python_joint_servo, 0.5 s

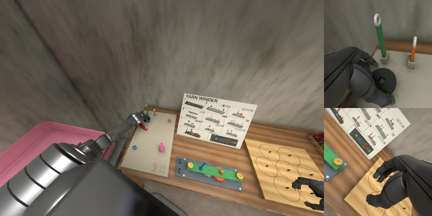R joints 25 100 -51 122 81 -26 5, 403 -370 213, 1 0 -100, 90 43 1, 33, tips 12 16 104, 20 62 105, 5 62 105, -9 34 55, -18 33 50. L joints 6 39 -15 83 6 -45 92, 536 413 24, 40 -24 -88, -52 -85 0, 45, tips 13 0 104, 13 -78 105, 5 -37 62, -8 -34 55, -18 -33 50. Torso joints 808. Base. Camera 123 39 699, 61 34 -72, 49 -87 0
right.servo_j([0.442, 1.739, -0.895, 2.130, 1.405, -0.461, 0.080])
right.gripper.move(0.033)
right.move_thumb(0.012, 0.016, 0.104)
right.move_index(0.020, 0.062, 0.105)
right.move_middle(0.005, 0.062, 0.105)
right.move_ring(-0.009, 0.034, 0.055)
right.move_little(-0.018, 0.033, 0.050)
left.servo_j([0.096, 0.677, -0.267, 1.440, 0.104, -0.793, 1.598])
left.gripper.move(0.045)
left.move_thumb(0.013, 0.000, 0.104)
left.move_index(0.013, -0.078, 0.105)
left.move_middle(0.005, -0.037, 0.062)
left.move_ring(-0.008, -0.034, 0.055)
left.move_little(-0.018, -0.033, 0.050)
torso.move(0.808)
base.move(0.000, 0.000, 0.000)

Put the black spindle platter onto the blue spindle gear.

right.servo_j([0.443, 1.735, -0.892, 2.128, 1.405, -0.465, 0.079])
right.gripper.move(0.034)
right.move_thumb(0.012, 0.017, 0.104)
left.servo_j([0.100, 0.667, -0.269, 1.421, 0.097, -0.780, 1.597])
